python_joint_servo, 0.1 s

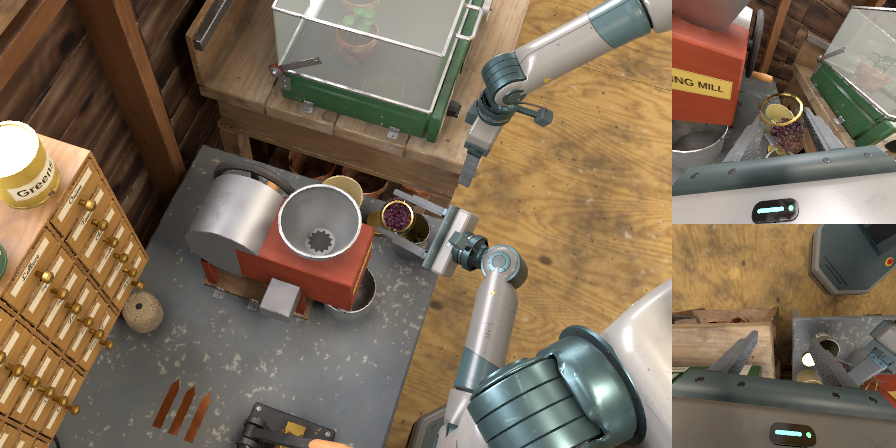R joints 94 20 -124 98 -92 57 -138, 585 -92 213, 1 0 -100, -58 82 0, 95. L joints -1 1 -41 105 -65 -73 -79, 566 104 177, 86 40 -33, 51 -69 51, 70. Torso joints 850. Camera 31 501 1386, 41 -21 -89, -43 -90 1
right.servo_j([1.639, 0.352, -2.158, 1.710, -1.600, 0.998, -2.406])
right.gripper.move(0.095)
left.servo_j([-0.010, 0.014, -0.723, 1.824, -1.129, -1.273, -1.371])
left.gripper.move(0.070)
torso.move(0.850)

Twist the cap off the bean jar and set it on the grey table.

right.servo_j([1.658, 0.453, -2.180, 1.787, -1.625, 0.997, -2.430])
left.servo_j([0.126, -0.017, -0.634, 1.700, -0.971, -1.229, -1.405])
left.gripper.move(0.060)
